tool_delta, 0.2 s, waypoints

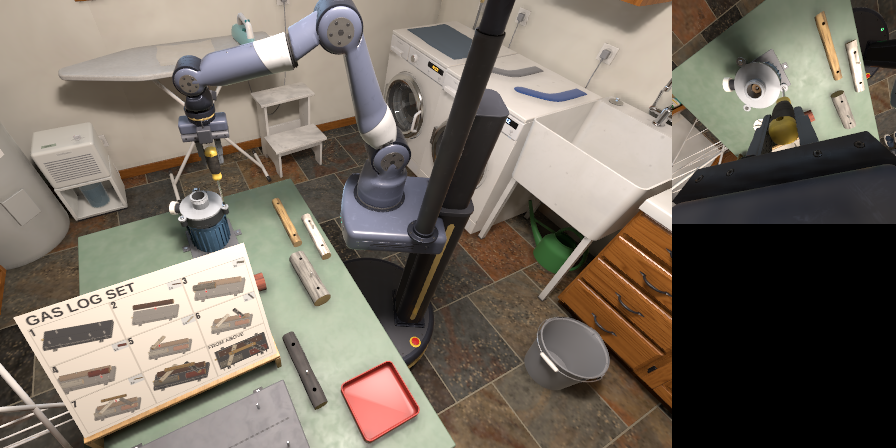R -302 597 770, 0 100 -1, 97 0 26, 31. Base. Camera 1724, 3 74 68, 100 -5 0

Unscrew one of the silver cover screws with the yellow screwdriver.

R501499501500500414491 B500500500
